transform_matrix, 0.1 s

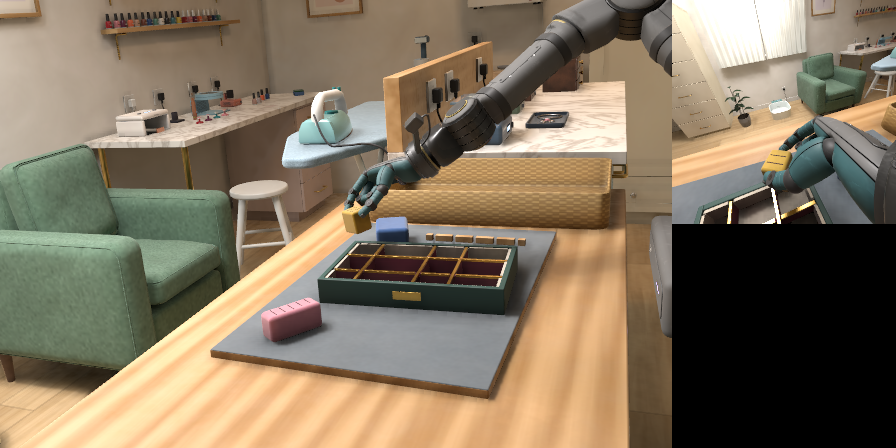R 611 71 116, 41 66 -62, 80 -59 -9, 19, tips 13 18 105, 13 60 105, 6 38 53. Base. Camera 253 1054 409, 36 -89 -29, -93 -35 -8
matrix: 0.429 0.802 0.415 0.611 0.461 -0.590 0.663 0.071 0.777 -0.094 -0.623 0.116; gripper: 0.019; thumb: 0.013 0.018 0.105; index: 0.013 0.060 0.105; middle: 0.006 0.038 0.053
base: 0.000 0.000 0.000

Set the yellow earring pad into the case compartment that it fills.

matrix: 0.338 0.908 0.247 0.608 0.549 -0.404 0.732 0.107 0.765 -0.112 -0.635 0.112; gripper: 0.003; thumb: 0.014 0.029 0.103; index: 0.015 0.050 0.103
